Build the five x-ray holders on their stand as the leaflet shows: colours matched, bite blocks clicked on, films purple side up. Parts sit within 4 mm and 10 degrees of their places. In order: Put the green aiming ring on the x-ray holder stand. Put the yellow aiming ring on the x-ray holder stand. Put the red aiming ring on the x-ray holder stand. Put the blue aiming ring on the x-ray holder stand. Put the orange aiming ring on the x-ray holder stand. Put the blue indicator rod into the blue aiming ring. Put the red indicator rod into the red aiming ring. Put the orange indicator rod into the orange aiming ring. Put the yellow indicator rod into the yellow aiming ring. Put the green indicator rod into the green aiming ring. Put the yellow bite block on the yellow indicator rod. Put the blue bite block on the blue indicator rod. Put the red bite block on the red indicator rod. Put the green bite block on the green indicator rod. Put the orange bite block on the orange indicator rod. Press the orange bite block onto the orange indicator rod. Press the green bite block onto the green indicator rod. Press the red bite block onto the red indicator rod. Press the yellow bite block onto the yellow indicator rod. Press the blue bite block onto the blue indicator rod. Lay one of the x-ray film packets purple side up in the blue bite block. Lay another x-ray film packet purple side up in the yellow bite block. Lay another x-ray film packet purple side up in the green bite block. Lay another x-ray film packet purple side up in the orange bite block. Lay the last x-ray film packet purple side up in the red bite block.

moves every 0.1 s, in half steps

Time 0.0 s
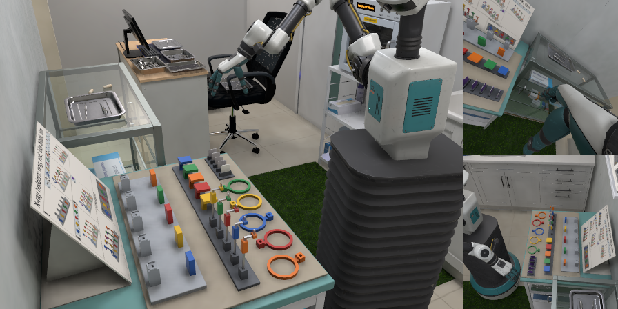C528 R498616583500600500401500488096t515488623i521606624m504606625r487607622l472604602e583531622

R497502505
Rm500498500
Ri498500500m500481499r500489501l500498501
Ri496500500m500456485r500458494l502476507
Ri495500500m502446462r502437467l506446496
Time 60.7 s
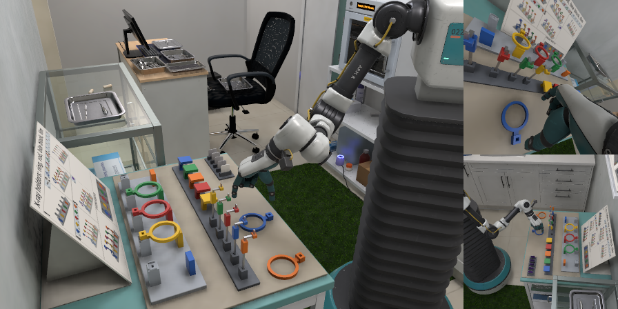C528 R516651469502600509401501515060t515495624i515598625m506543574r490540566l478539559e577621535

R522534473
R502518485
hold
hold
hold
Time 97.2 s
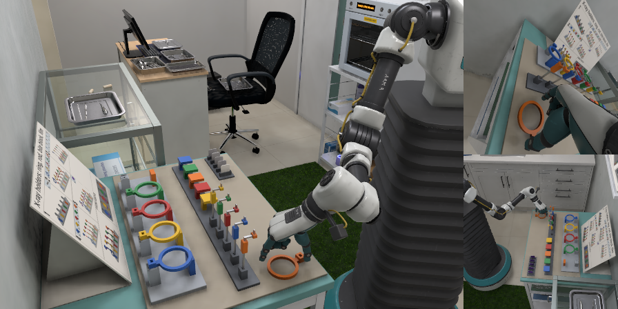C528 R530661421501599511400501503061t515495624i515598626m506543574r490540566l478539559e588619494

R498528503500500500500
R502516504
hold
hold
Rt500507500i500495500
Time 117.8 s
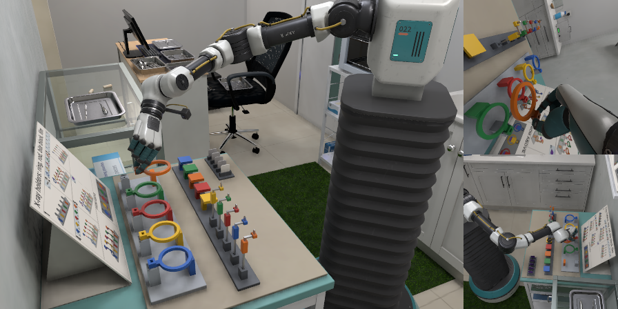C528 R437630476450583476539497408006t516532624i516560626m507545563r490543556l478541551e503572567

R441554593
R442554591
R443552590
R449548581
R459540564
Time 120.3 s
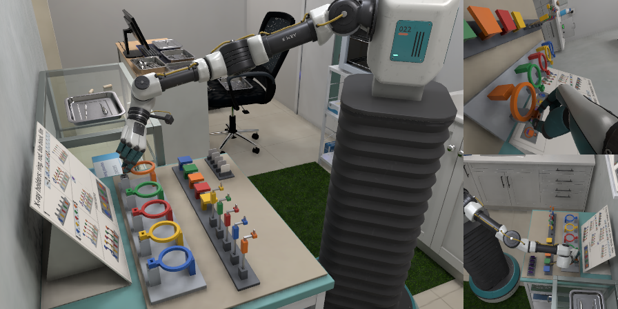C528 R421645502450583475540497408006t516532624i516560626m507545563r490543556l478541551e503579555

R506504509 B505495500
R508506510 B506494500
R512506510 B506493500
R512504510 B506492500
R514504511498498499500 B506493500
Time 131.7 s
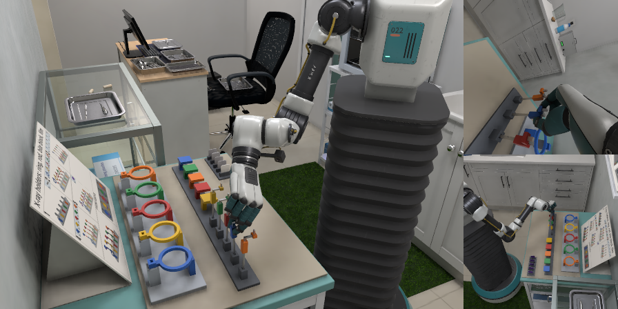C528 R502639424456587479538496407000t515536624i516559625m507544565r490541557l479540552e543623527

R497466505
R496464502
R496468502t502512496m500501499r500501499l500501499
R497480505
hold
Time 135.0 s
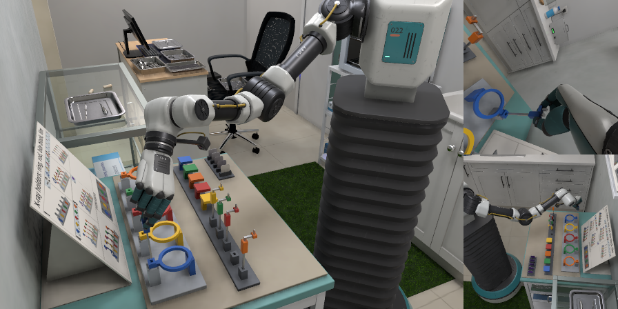C528 R457622409456587479538497407001t516536624i516559625m507545562r490542556l478542551e519592501

hold
R498504506
hold
hold
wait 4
R497508505
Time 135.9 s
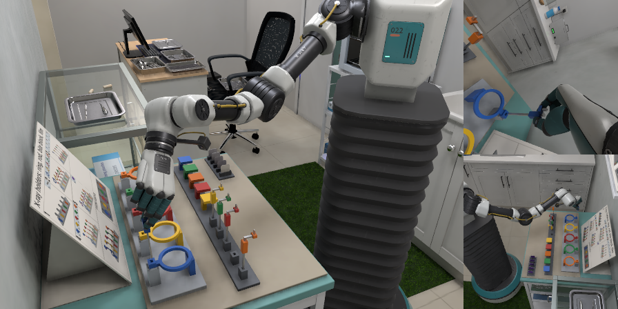C528 R457622409456587479538497407001t516536624i516559625m507545562r490542556l478542551e519592501

R495514504
R495520504
R498520503
R500520504
R501518506
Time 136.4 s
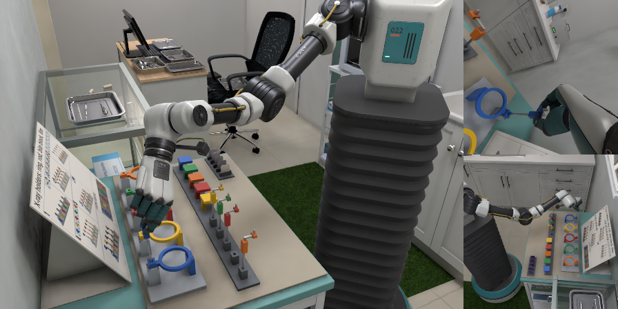C528 R456626408456587479538497407001t516536624i516559625m507545562r490542556l478542551e519592500

hold
hold
R498502506
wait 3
R498512506
R498526506
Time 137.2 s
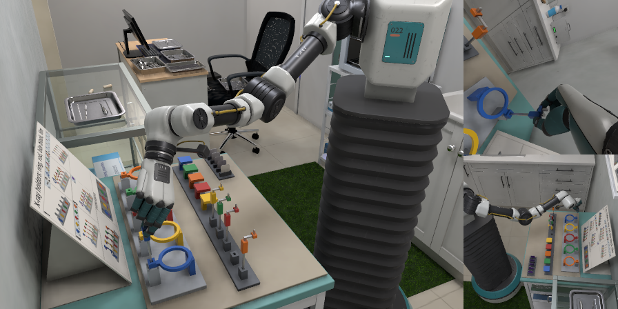C528 R456628408455587479538497407001t516536624i516559625m507545562r490542556l478542551e519592500

R501542506
R501552506
R501554506
R500548507
R500530507
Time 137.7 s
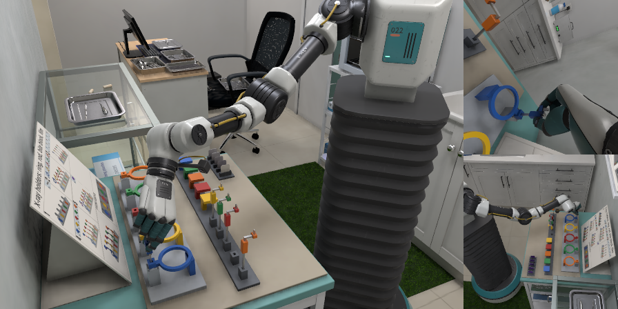C528 R456637408456587479538496407001t515536624i516559625m507545562r490542556l478542551e521593499

R500522507
R497512505500502500500
hold
hold
Rt500506498i501495498
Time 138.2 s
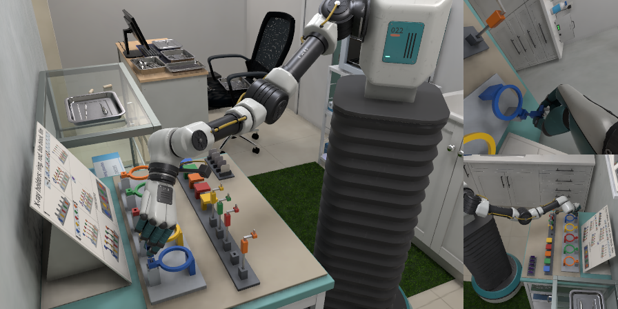C528 R456640408455587479537497407001t516536624i516559625m507545562r490542556l478542551e521593499

Rt500499500i500499500
Rt500498500i500502500
Rt500496500i499504500
Rt499493500i499506500m500500502r500499502l500499501
Rm500497504r500497503l501497503
Rt500497500i500502500m500500505r500499506l500499504
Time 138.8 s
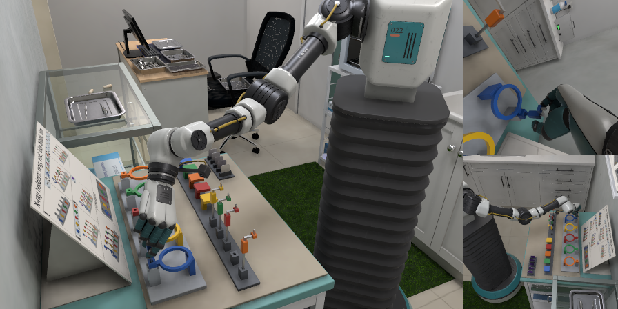C528 R456640408455587479537497407011t515528625i515565625m507544564r490540558l478540552e521593499

Rm500498506r500500504l500499503
Rm499500507r500499503
Rr500500502l500500503
Rm500501504r500500502
Rr500500502l500500503
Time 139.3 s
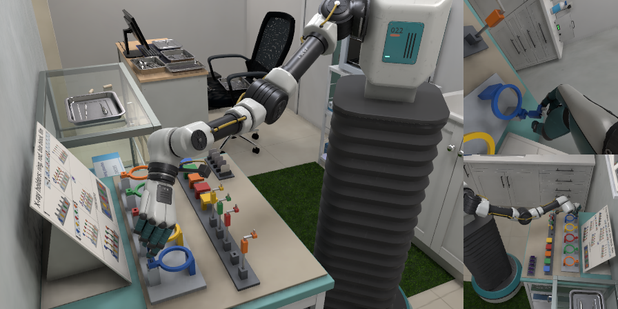C528 R456640408455587479537497407012t515528625i515566625m506543574r490540564l478540558e521593499

Rr500500502l501500502
R501498506
R501484506r500501501l501500501
R503464507
R509442513
R521432523
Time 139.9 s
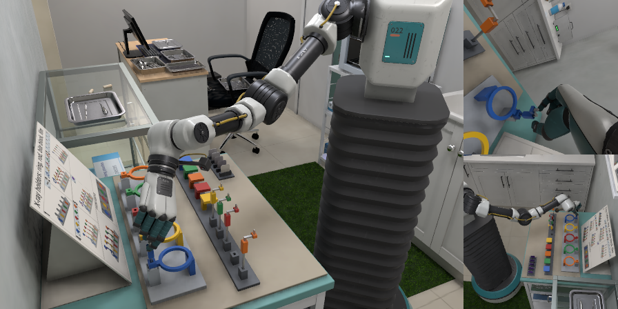C528 R457634409455587479537497407012t515528625i515566625m507543574r490540566l479540560e521594501

R539442539499500502500
R557460552
R574478563
R585486568497500501500
R591498569
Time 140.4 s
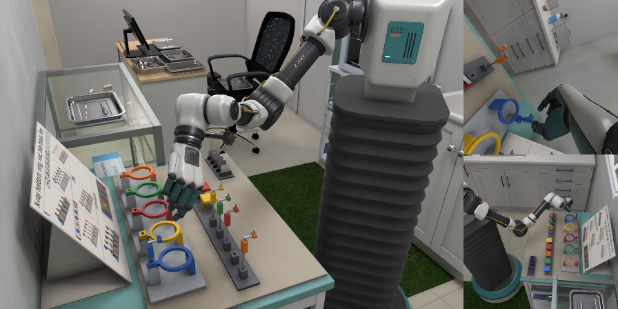C528 R472623420454586478538496407012t515528625i515566625m507543574r490540566l479540560e521607519

R594510569499500502500
R591520565
R587528560
R572528550500500500500
R552524538
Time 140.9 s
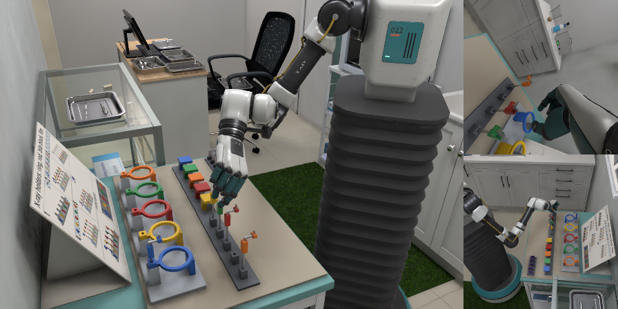C528 R495627434452585477538496408012t515528625i515566625m507543574r490540566l479540560e529618538

R528518523
R511512512
hold
hold
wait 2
R494500506497502501500
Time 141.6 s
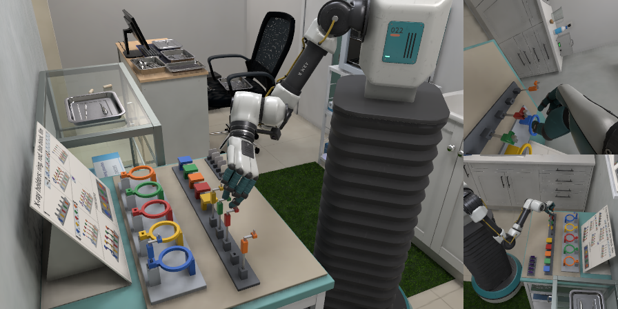C528 R499629436453585477538497408012t515528625i515566625m507543574r490540566l479540560e532620541

hold
hold
R496504507500500500500
hold
hold
hold
R494502506
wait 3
R494518506499500502500
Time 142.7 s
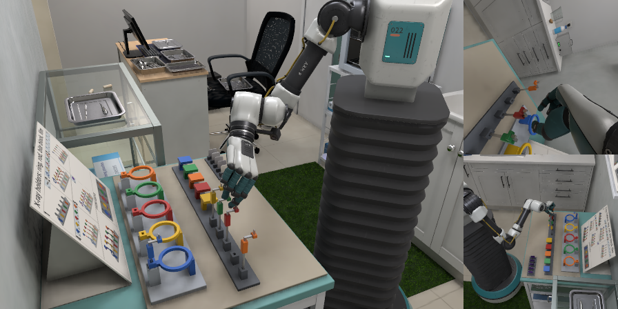C528 R499629436452585477538496407012t515528625i515566625m507543574r490540566l479540560e532620541

R494534506498502503500
R494546506
R495546504
R495544504
R497540505500500500500
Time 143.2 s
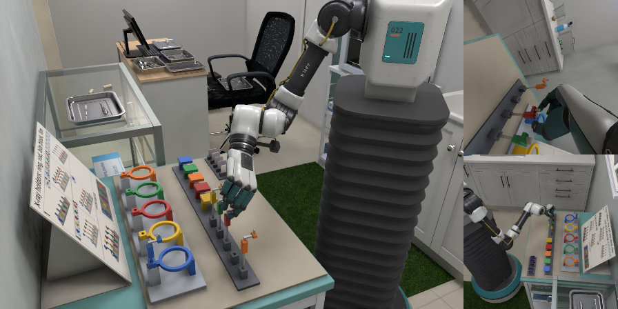C528 R498638436451584477537496407012t515528625i515566625m507543574r490540566l479540560e536622543

R497526505
hold
hold
Rt500506500i500496500
hold
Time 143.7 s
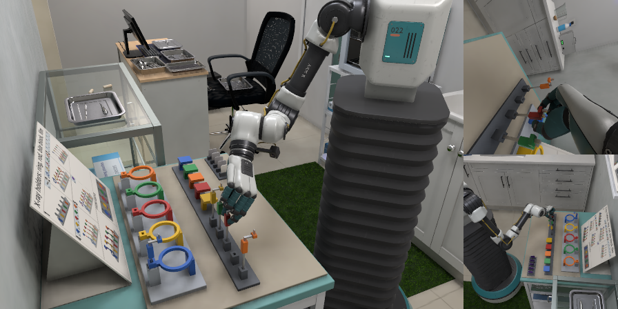C528 R498641436451584477537496407008t515531625i516564625m507543574r490540566l479540560e537623543

Rt500505500i500496500
Rt500505500i500496500
Rt499505500i500496500
Rt499503500
Rt501504498i501496498
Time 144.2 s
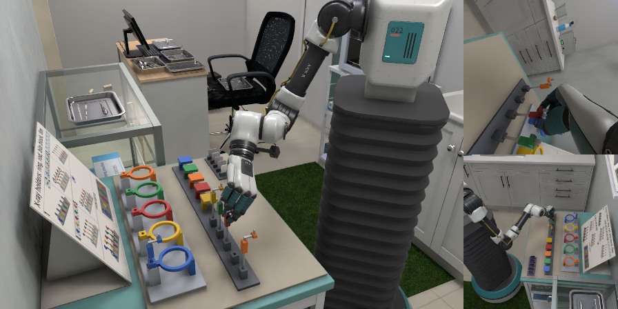C528 R498641436451584477537496407002t515535625i515560626m507543574r490540566l479540560e537623543

Rt502508497i502491497m500500497r500500498l500500498
Rt502512496i502488496r500500497
Rt501512496m500500497r500500497l501500497
Rm500500497r500500497
R492500505502500497500t501512496m500500497r500500497l501500498
R489500502502500494500m500500497r500500497l500500498
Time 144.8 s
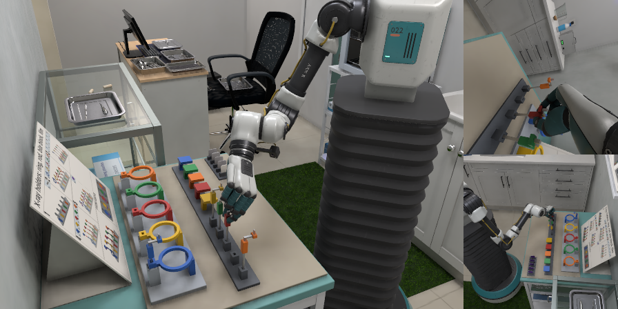C528 R498641436451584477537496407000t516536624i516559625m507544569r490540561l479540556e537623543

R487500501503500492500
R489500502503500492500m500500497r500501497l500500498
R493492503502500494500
R495484504m500500497r500501498l500501498
R497472505
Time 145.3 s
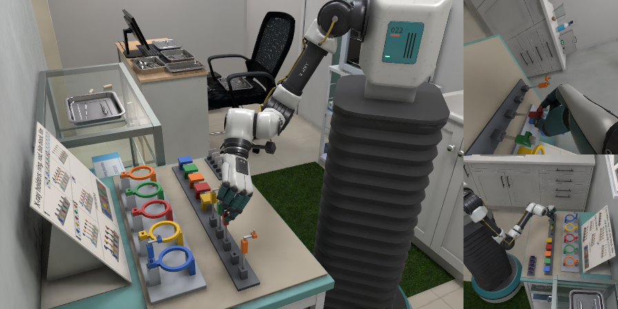C528 R497639436456587479537496407000t516536624i516559625m507544565r491541558l479540553e533621541

R497466505m500501498r499501498l500501498
R495464504
R495470504
R494482506
hold
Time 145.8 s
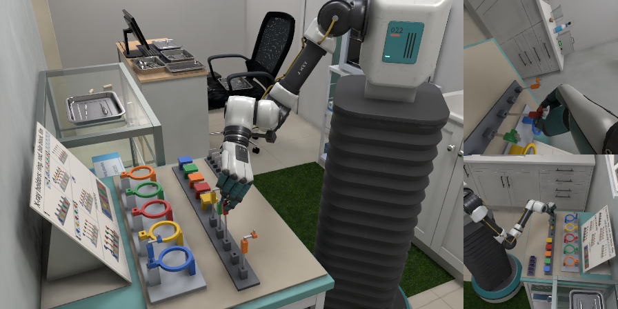C528 R497632436456587479537496407001t516536624i516559625m507545564r490542556l478541551e530619540

R497500505
hold
hold
hold
R479496510
R460490518
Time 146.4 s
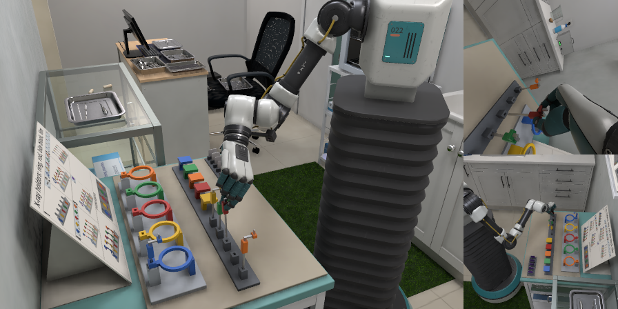C528 R496631436456587479537496407001t516536624i516559625m507545564r490542556l478541551e529618541

R432480528
R411472536
R393466541
R390468544
R388472545
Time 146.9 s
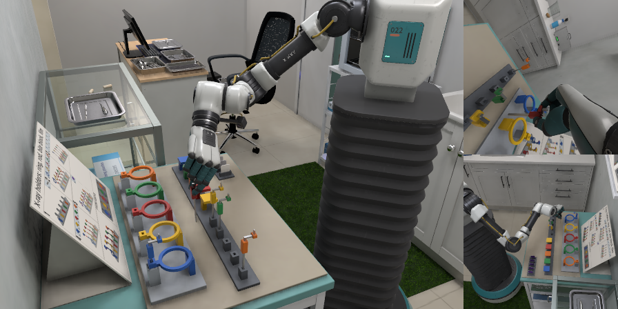C528 R478625442456587479537496407001t516536624i516559625m507545564r490542556l478541551e509601551

R388476545498500499500
R388482545
R390490544
R393500541
R404510536
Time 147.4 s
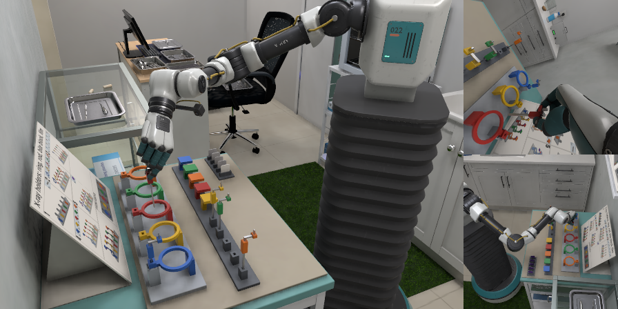C528 R451619451456587478537496407001t516536624i516559625m507545564r490542556l478541551e499585554

R427516529500498500500
R451518521
R476514516
hold
hold
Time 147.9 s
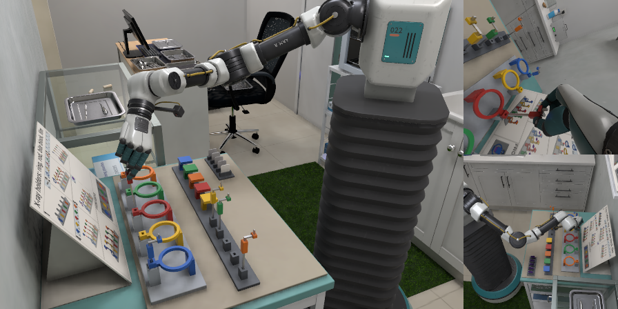C528 R438622455457587478538495408001t516536624i516559625m507545564r490542556l478541551e499585549

hold
hold
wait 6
R501502506
hold
hold
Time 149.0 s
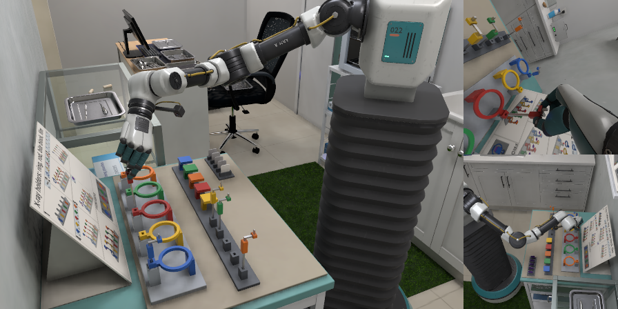C528 R438622455456587478538496407001t516536624i516559625m507545564r490542556l478541551e499585550

hold
R498512503
R497518501
R499524502
R498522503
R500522504
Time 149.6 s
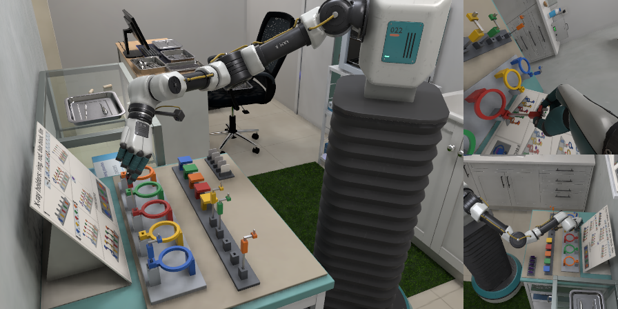C528 R438625454457587478538496407001t516536624i516559625m507545564r490542556l478541551e500587548

R500518504
R498514506
hold
hold
hold
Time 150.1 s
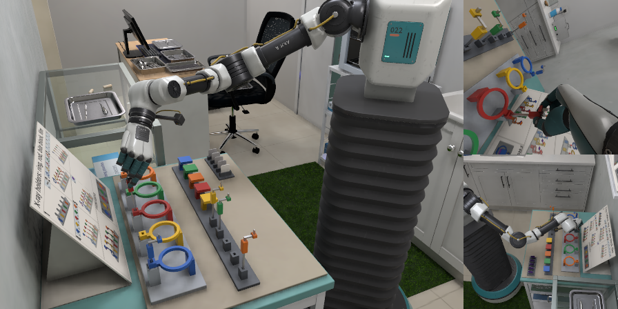C528 R437628454456587478538496407001t515536624i516559625m507545564r490542556l478541551e500588547

R501514506
R501526506
R500544504
R500552504
R500554504
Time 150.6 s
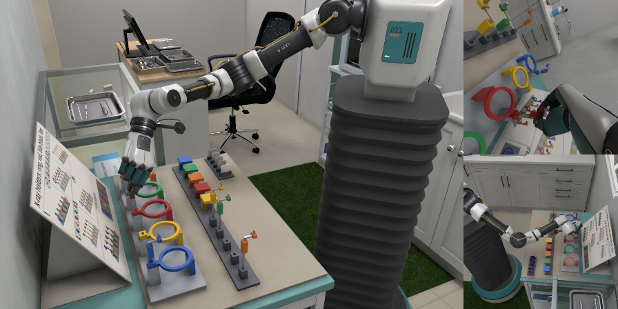C528 R438635454456587478538495407001t514536624i516559625m507545563r490542556l478541551e502591546

R501550506
R500540504t504511496m500500499r500501500l500501500
hold
hold
hold
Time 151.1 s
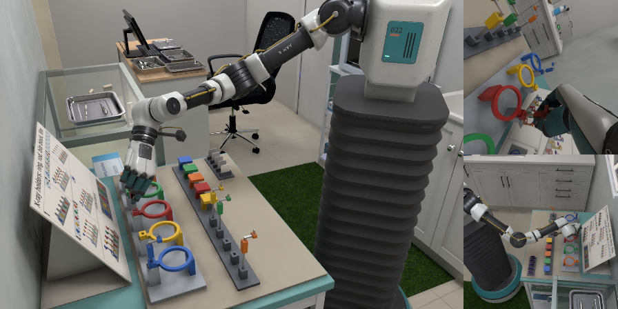C528 R438640454456587478538496407001t515535624i516558625m507545562r490542556l478542551e504593544

hold
Rt502506499i501495499
Rt500501500i500501500
Rt500498500i500502500
Rt500497500i499504500
Rt500495500i499506500m500500502r500499502l500499501
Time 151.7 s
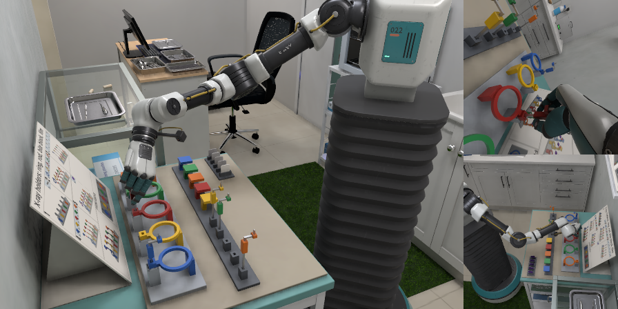C528 R438640454456587478538496408007t514532624i516561625m507545562r490542556l478542551e504593544

Rt500495500m500499508r500497503l501498505
Rm500499506r500498506l500499503
Rt501499500m499499507r500499504l501498503
Rm499500505r500500503l501498503
Rm500499503r500500502
